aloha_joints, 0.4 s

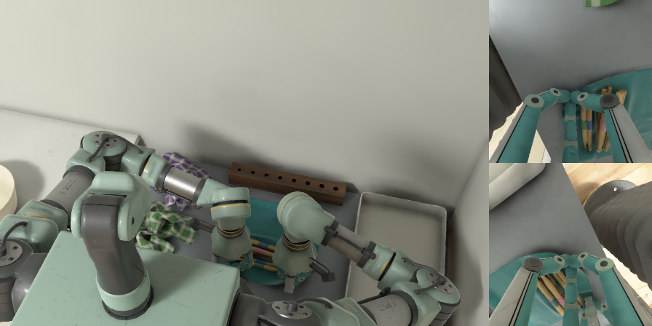R joints 49 43 -66 126 112 -128 1, 353 -193 35, -8 0 -100, -49 87 3, 0, tips 0 -7 143, 4 1 141, -5 4 143. L joints 73 6 -101 102 -139 98 90, 378 -49 12, 0 0 -100, 94 35 0, 2, tips 0 9 143, 8 -4 144, -7 -4 143. Torso joints 386. Camera -302 -239 1205, 63 15 -76, 24 -97 0
[1.281, 0.110, -1.760, 1.787, -2.428, 1.708, 1.564, 0.01, 0.000, 0.009, 0.143, 0.008, -0.004, 0.144, -0.007, -0.004, 0.143, 0.854, 0.758, -1.156, 2.196, 1.963, -2.236, 0.017, 0.00, 0.000, -0.007, 0.143, 0.004, 0.001, 0.141, -0.005, 0.004, 0.143, 0.386]

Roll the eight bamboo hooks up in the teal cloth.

[1.290, 0.114, -1.753, 1.799, -2.421, 1.713, 1.566, 0.12, 0.000, -0.009, 0.131, -0.018, 0.010, 0.123, 0.018, 0.010, 0.123, 0.859, 0.757, -1.157, 2.196, 1.967, -2.237, 0.020, 0.11, 0.000, 0.010, 0.132, -0.016, -0.010, 0.125, 0.017, -0.009, 0.123, 0.386]
